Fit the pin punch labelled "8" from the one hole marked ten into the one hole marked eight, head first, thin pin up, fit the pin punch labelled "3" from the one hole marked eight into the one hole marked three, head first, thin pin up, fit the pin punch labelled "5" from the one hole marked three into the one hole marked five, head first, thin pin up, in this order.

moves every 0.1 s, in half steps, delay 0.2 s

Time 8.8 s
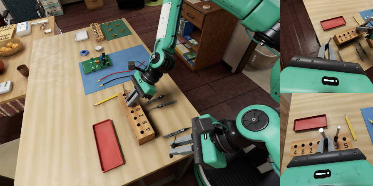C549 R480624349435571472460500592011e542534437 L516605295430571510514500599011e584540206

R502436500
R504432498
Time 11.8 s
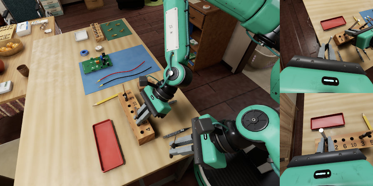C549 R490621326435571472460500592011e534530418 L516605295430571510514500599011e584540206

R502508500
hold
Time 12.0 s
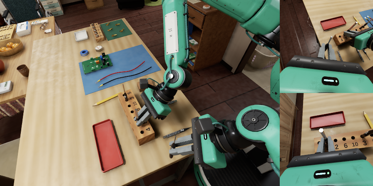C549 R490623326435571472460500592011e533532418 L516605295430571510514500599011e584540206

hold
R502498500
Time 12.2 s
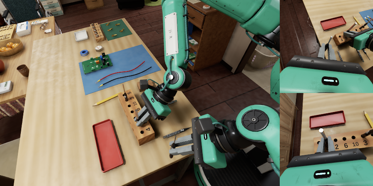C549 R490624326435571472460500592011e533532418 L516605295430571510515500599011e584540206

hold
hold
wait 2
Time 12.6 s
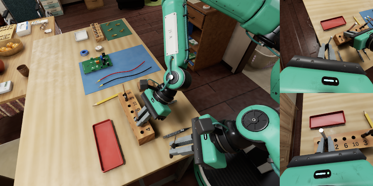C549 R490624326435571472460500592011e533532418 L516605295430571510514500599011e584540206

hold
hold
hold
R502498500500500500510
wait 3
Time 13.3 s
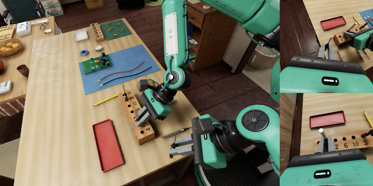C549 R490624326435571472460500592017e533532418 L516605295430571510514500599011e584540206

R506496501
R520490506
